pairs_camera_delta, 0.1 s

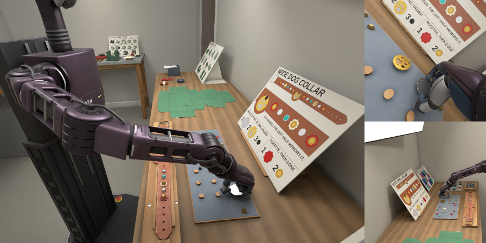R 158 201 552, 4 88 48, 97 -14 18, 22, tips 13 15 91, 14 62 92, 5 37 62, -8 33 55, -18 32 50. Camera 1339, -4 -88 -48

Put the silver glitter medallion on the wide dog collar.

position x=+0 y=+1 z=+0 rotation rx=+0.0 ry=+0.0 rz=+0.0 grip=-1 thumb thumb_x=+0 thumb_y=+1 thumb_z=-1 index index_x=+1 index_y=-3 index_z=-2 middle middle_x=+0 middle_y=+0 middle_z=+0 ring ring_x=+0 ring_y=+0 ring_z=-1 little little_x=+0 little_y=+1 little_z=-1
